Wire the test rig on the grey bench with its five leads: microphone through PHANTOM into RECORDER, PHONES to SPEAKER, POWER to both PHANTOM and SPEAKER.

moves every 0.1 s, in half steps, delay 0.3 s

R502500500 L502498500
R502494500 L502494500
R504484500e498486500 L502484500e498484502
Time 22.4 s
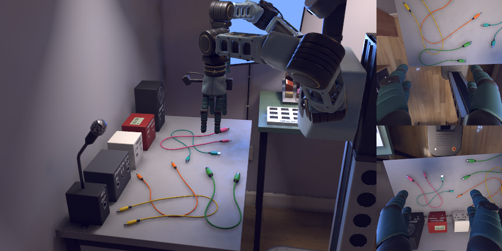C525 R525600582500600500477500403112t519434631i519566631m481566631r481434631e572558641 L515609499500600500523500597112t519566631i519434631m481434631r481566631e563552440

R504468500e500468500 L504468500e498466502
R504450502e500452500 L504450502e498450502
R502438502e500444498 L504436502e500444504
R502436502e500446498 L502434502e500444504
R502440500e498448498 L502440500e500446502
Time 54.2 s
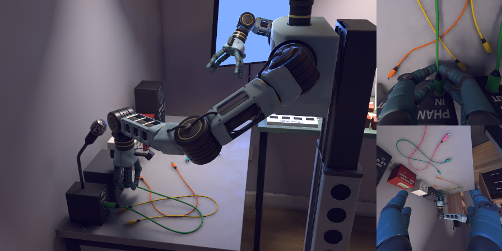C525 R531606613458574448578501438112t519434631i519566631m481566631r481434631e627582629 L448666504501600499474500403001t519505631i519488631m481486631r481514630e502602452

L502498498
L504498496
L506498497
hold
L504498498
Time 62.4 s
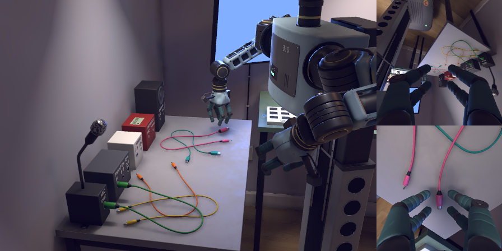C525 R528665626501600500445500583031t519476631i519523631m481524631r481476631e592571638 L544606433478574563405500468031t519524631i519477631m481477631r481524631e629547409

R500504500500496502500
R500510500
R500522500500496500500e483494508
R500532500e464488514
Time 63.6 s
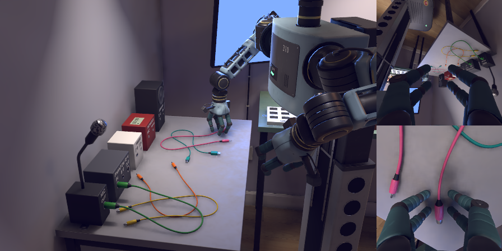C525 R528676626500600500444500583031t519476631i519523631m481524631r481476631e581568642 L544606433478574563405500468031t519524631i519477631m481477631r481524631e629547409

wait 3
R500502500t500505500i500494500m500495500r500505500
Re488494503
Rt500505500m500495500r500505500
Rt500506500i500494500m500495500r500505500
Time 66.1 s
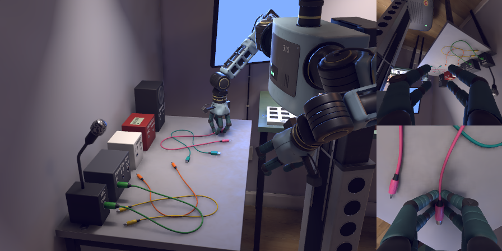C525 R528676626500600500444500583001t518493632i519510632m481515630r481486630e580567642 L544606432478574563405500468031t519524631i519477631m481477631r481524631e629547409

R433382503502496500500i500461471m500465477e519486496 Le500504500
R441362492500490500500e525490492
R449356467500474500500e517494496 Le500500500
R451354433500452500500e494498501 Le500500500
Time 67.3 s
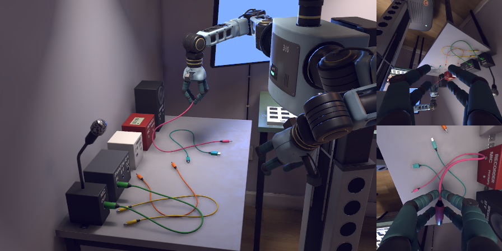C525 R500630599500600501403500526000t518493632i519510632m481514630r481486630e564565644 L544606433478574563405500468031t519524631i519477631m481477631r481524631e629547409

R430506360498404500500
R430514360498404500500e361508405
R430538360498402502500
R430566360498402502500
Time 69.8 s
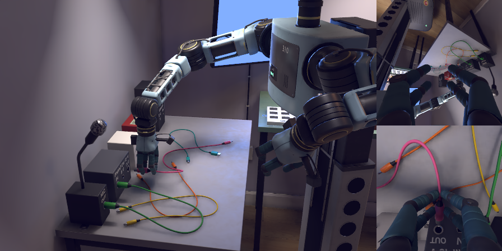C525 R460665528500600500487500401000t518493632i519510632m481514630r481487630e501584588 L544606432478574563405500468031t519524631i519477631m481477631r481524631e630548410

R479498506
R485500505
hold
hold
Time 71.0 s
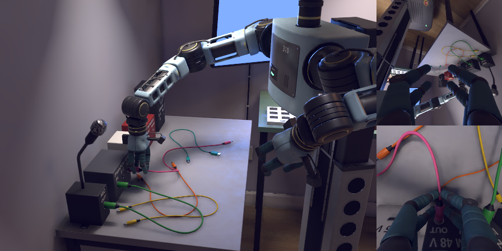C525 R454665529500600499486499401000t518493632i519510632m481514630r481486630e500585585 L544606432478574563405500468031t519524631i519477631m481477631r481524631e630548410

R481500506m500465478
hold
hold
hold
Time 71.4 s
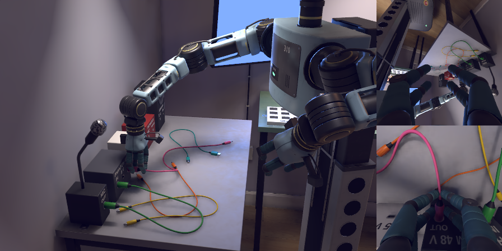C525 R453665529501600499487500401000t518493632i519510632m481514630r481486630e500585583 L545606432478574563405500468031t519524631i519477631m481477631r481524631e629548409

R492500503
R502500502
R504500500
R504500500
R504500500
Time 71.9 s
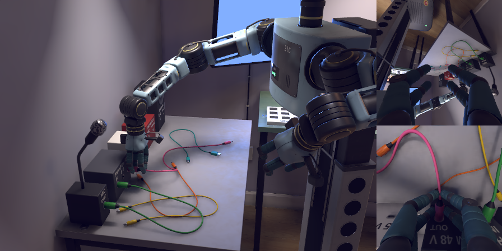C525 R453665529500600499486499401000t518493632i519510632m481514630r481486630e500585584 L545606432478574563405500468031t519524631i519477631m481477631r481524631e629548409

hold
hold
hold
R502500502i500461472r500534478
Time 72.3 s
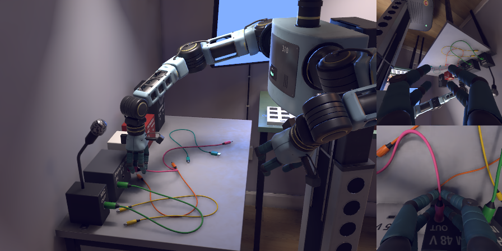C525 R453665529500600499486499401000t518493632i519510632m481514630r481486630e500585585 L544606432479574563405500468031t519524631i519477631m481477631r481524631e629548409

Rt500518489i500471482m500474486r500526486
Rt500499497i500494495m500493497r500507497
Rt500485499i500511499m500507501r500492501
Rt500483500i500515500m500509501r500490501
Rt500485501i500517500m500510501r500490501
R504498500t500494500i500509500m500506500r500494500
R510492501t500499500i500503500m500502500r500498500
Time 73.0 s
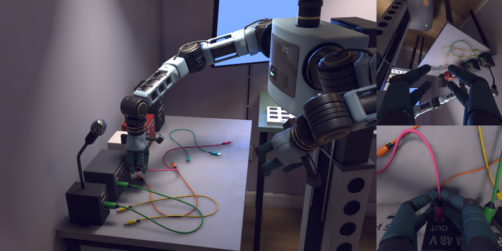C525 R453665529500600499486499401005t518489630i519510630m481515630r481484630e500585585 L544606432478574563405500468031t519524631i519477631m481477631r481524631e630548410

R528472499t500501500i500499500r500501500e498480520
R548454501r500501500
R565440515500508500500
R575438534500518500500
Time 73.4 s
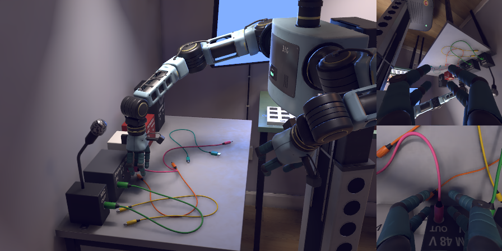C525 R454665529500600499486499401033t518476631i519525631m481524631r481476631e500585585 L544606432478574563405500468031t519524631i519477631m481477631r481524631e630548410

R581446558500542498500
R584456579500564498500
R585462593500586498500e549476608
R586466599500600498500e560476607
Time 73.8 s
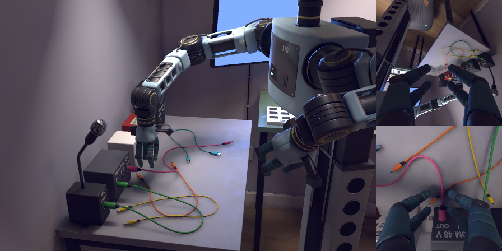C525 R464655532499600499480499402031t518477631i519524631m481524631r481476631e502578598 L544606432478574563405500468031t519524631i519477631m481477631r481524631e630547410

R586466599500606498500
R589468597500608496500
R585468595500604498500
R579470590500598498500
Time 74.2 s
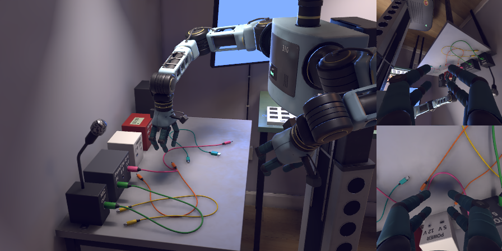C525 R477650545499600500443499418031t518477631i519523631m481524631r481476631e509575612 L544606432479574563405500468031t519524631i519477631m481477631r481524631e629547410

R563476573500578498500
R545484551500556498500
R525492529500532498500
hold
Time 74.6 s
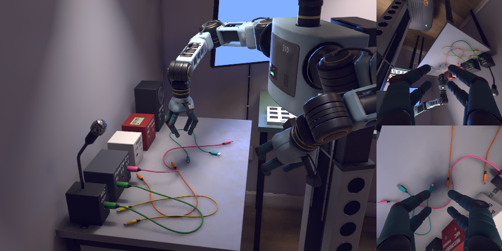C525 R491644561499600499406499465031t518477631i519523631m481524631r481476631e523572629 L544606432478574563405500468031t519524631i519477631m481477631r481524631e629547409

hold
hold
R502498500
hold
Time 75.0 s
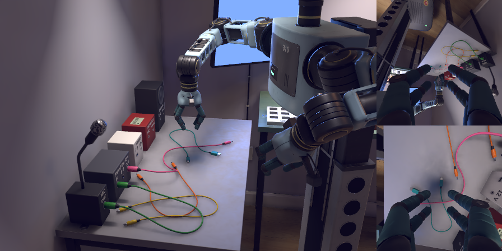C525 R496642567499600499401499490031t518477631i519523631m481524631r481476631e531571634 L544606432478574563405500468031t519524631i519477631m481477631r481524631e629547409

hold
hold
R504498502
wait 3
B500500499
B500498491
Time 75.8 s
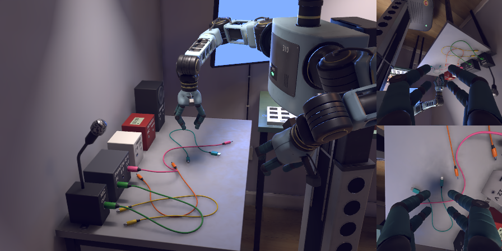C525 R497642567500600499400500490031t518477631i519523631m481524631r481476631e531571634 L544606432478574563405500468031t519524631i519477631m481477631r481524631e629547409

B501494475
R502500502 B502489457
B503486443
B503484435
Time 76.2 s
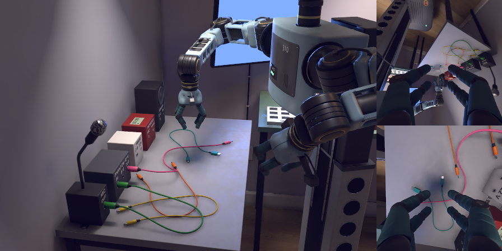C525 R498642571500600500400500493031t518477631i519523631m481524631r481476631e534571637 L541606434480574564404500471031t519524631i519477631m481477631r481524631e626547409

B503483433
B502484437
B502486446
B501490459
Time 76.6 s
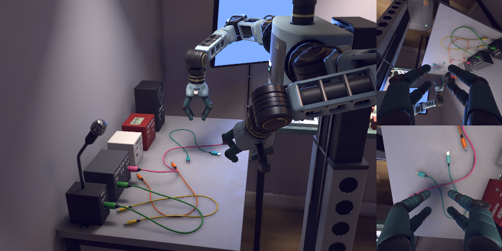C525 R507642594500600500401500512031t518477631i519523631m481524631r481476631e554571652 L524606452492574566401500489031t519524631i519477631m481477631r481524631e603547411

B501494476
hold
hold
hold
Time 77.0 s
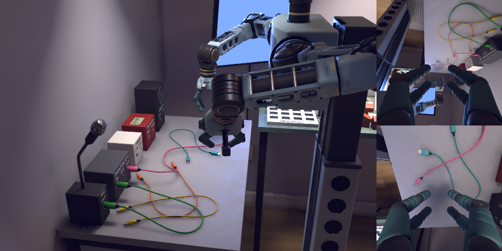C525 R516642609499600499403500524031t518477631i519523631m481524631r481476631e570571660 L515606466501575567400500501031t519524631i519477631m481477631r481524631e588547415

hold
hold
hold
Rt500499501i500501501m500501501r500499501
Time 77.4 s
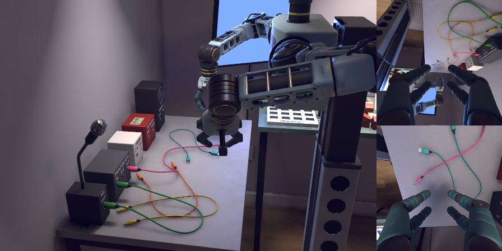C525 R516642608500600500403500524031t518477631i519523631m481524631r481476631e570571660 L515606465501574567400500501031t519524631i519477631m481477631r481524631e588547415

Rt500489503i500511503m500511503r500489503
Rt500474503i500526503m500526503r500474503
Rt500464500i500536500m500536500r500464500
Rt500471497i500533497m500533497r500467497
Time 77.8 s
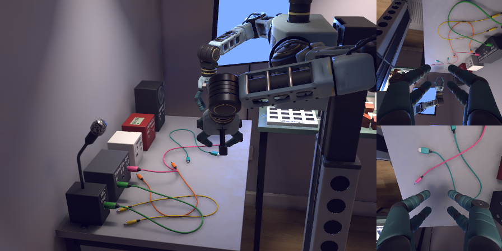C525 R516642609500600500403500524032t518476632i519524631m481524631r481476632e570571660 L515606466501574567400500501031t519524631i519477631m481477631r481524631e588547415

Rt500481497i500522497
hold
Rt500496499
Rm500502500
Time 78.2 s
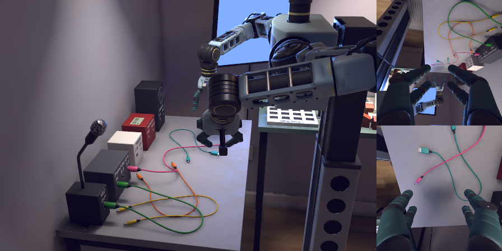C525 R516642609500600500403500524108t518438632i519562632m481562632r481438632e570571660 L515606465501574567400500501031t519524631i519477631m481477631r481524631e588547415

R504506498500506500500t500511500i500489500m500489500r500511500
R513520493500518500500t500512500i500488500m500487500r500512500
R524546482500538500500t500511500r500512500
R539580470500566500500t500510499i500490499m500489499r500511499
R552606461500588500500t500511499i500490499m500489497r500511498
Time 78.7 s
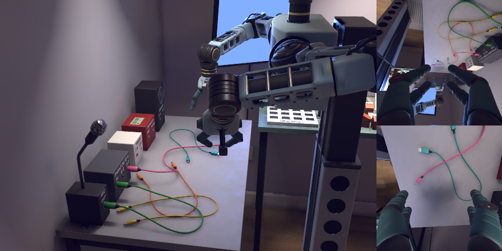C525 R516643608500600500403500526105t518440632i519561632m481561632r481440632e570571660 L515606465501574567400500501031t519524631i519477631m481477631r481524631e588547415

R559620456500600500500t500511494i500489497m500488492r500511493
R557612457500594500500t500513487i500489490m500485486r500514486
R546588466500574500500t500516483i500485485m500484484r500516483
R530556477500548502500t500513486i500485484m500487487r500514486
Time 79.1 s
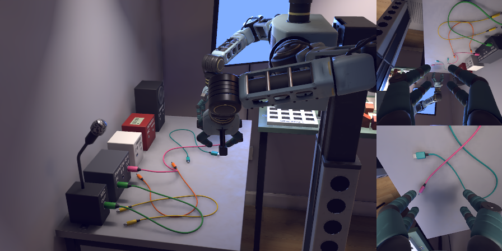C525 R522656603500600500420500561079t518454631i519548631m481546630r481454630e568578659 L515606465501574567400500501031t519524631i519477631m481477631r481524631e588547415

R517528490500526502500t500510490i500488487m500490490r500510490
Rt500508495i500491491m500492494r500509494
Rt500507497i500492494m500493496r500507496
R502500500t500502498i500493497m500498498r500502498
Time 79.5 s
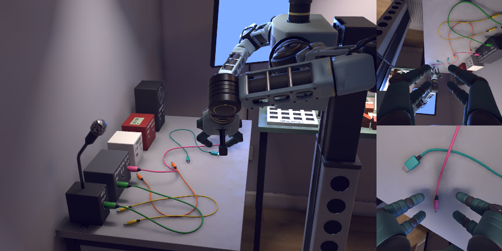C525 R529670598500600500450500586047t519470615i519534619m481530615r481470615e566583657 L515606465501574567400500501031t519524631i519477631m481477631r481524631e588547415

Rt500502499i500497498m500497499r500503499
Rm500499499r500501499
R500504500t500503499i500497498m500496498r500505498
R498510498t500501499i500498499m500498499r500502499
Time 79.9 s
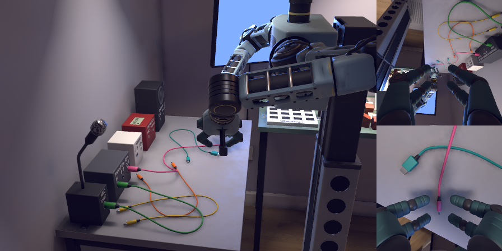C525 R529671598500600500454500589029t519478609i519523610m481522609r481478609e566584657 L515606465501574567400500501031t519524631i519477631m481477631r481524631e588547415

R498524498t500503499i500494498m500495498r500505498e484506494
R498534498t500499501i500500501m500500501r500499501
R500542500t500499501
R500542500
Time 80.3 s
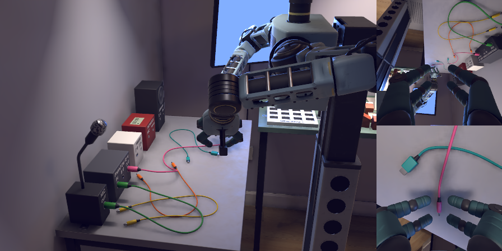C525 R529673597500600500454500589023t519480608i519520608m481519608r481481608e565585656 L515606465501574567400500501031t519524631i519477631m481477631r481524631e588547415

R502536502
R502526500
R502514500
R502506500
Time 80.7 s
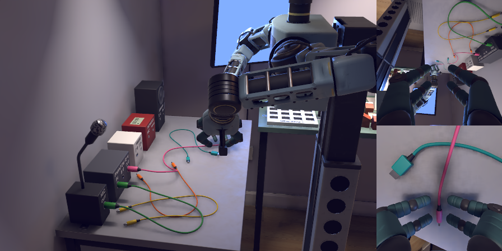C525 R529680597500600500454500589024t519480609i519520609m481520609r481480609e563587655 L515606465501574567400500501031t519524631i519477631m481477631r481524631e588547415

hold
hold
R502506500t500504501i500496501m500496501r500504501
R502508500
Rt500504501i500495501m500496501r500504501
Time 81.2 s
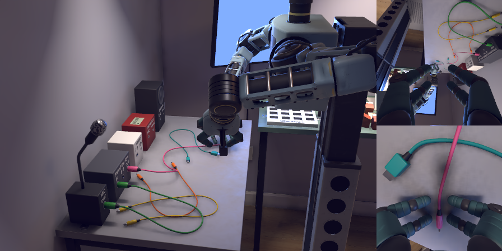C525 R529682597500600500454500589024t519480609i519520609m481520609r481480609e562588654 L515606465501574567400500501031t519524631i519477631m481477631r481524631e588547415

Rt500505500i500495500m500496500r500504500
Ri500495501m500496501r500504501
Rt500504501i500496501m500496501r500504501
Rt500504501i500496501m500496501r500504501
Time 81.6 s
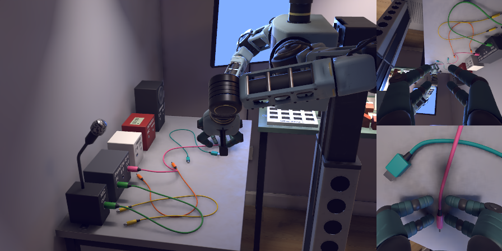C525 R529682597499600500454500589015t519484609i519516609m481516609r481484608e562588654 L515606465501574567400500501031t519524631i519477631m481477631r481524631e588547415

Rt500504501i500496501m500501501r500499501
Rt500504501i500496501
Rt500504501i500496501
Rt500505501i500495501
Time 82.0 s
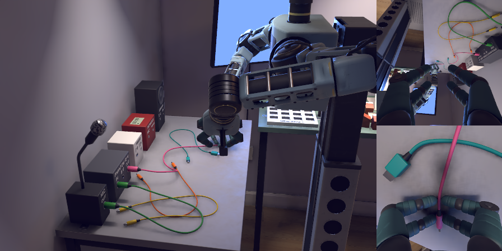C525 R529682597500600500454500589004t519490609i519510609m481512608r481488608e562588654 L515606465501574567400500501031t519524631i519477631m481477631r481524631e588547415

Rt500501499i500497498m500497499r500503499
Rt500504497i500493495m500492496r500508496
Rt500507494i500489491m500488492r500512492
Ri500489492
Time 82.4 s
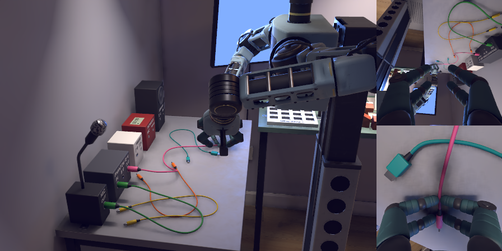C525 R529682597499600500453500589001t519492610i519509610m481513609r481487609e563588654 L516606465501574567400500501031t519524631i519477631m481477631r481524631e588547415

hold
hold
hold
R502492502
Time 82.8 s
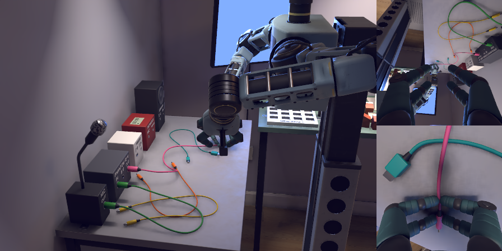C525 R529682597499600500454500589000t519493608i519509608m481511607r481489607e562588654 L515606465501574567400500501031t519524631i519477631m481477631r481524631e588547415

R502474502
R500438502
R500408502500498500500r500509494
R490384499500486500500
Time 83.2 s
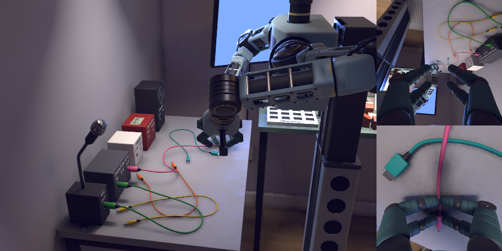C525 R529681597500600500454500589000t519493608i519509608m481511607r481490607e562588654 L515606465501574567400500501031t519524631i519477631m481477631r481524631e588547415

R478376498500470498500
R456386496500444498500e483456506
R438406494500420498500
R426438493500404500500
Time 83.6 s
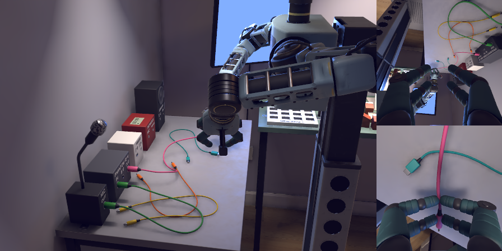C525 R528666597499600500450500587000t519493608i519509608m481511607r481490607e566583657 L515606465501574567400500501031t519524631i519477631m481477631r481524631e588547415

R420464492500396500500
R418484492500394500500
R419494490500392500500
R419498490500392500500e441496472
